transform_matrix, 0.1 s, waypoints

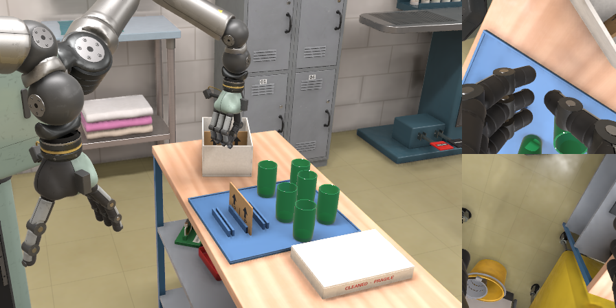R 409 -36 1052, 0 0 -100, 0 100 0, 126, tips 0 -75 145, 23 74 147, 0 74 147, -23 74 147. L 133 659 906, 0 -12 -99, -2 99 -12, 8, tips 0 14 145, 23 -12 147, 0 -12 147, -23 -12 146. Base. Camera 1080 -439 1569, -58 69 -44, 75 66 3
right matrix: -1.000 0.000 -0.002 0.409 0.000 1.000 -0.002 -0.036 0.002 -0.002 -1.000 1.052; gripper: 0.126; thumb: 0.000 -0.075 0.145; index: 0.023 0.074 0.147; middle: 0.000 0.074 0.147; ring: -0.023 0.074 0.147
left matrix: -1.000 -0.022 -0.004 0.133 -0.022 0.993 -0.120 0.659 0.007 -0.120 -0.993 0.906; gripper: 0.008; thumb: 0.000 0.014 0.145; index: 0.023 -0.012 0.147; middle: 0.000 -0.012 0.147; ring: -0.023 -0.012 0.146
base: 0.000 0.000 0.000

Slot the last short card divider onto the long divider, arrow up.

right matrix: -1.000 0.000 -0.001 0.409 0.000 1.000 -0.001 -0.036 0.001 -0.001 -1.000 1.052
left matrix: -0.991 0.132 -0.016 0.171 0.133 0.984 -0.116 0.627 0.000 -0.117 -0.993 0.904; gripper: 0.009; index: 0.023 -0.011 0.147; middle: 0.000 -0.011 0.147; ring: -0.023 -0.011 0.146
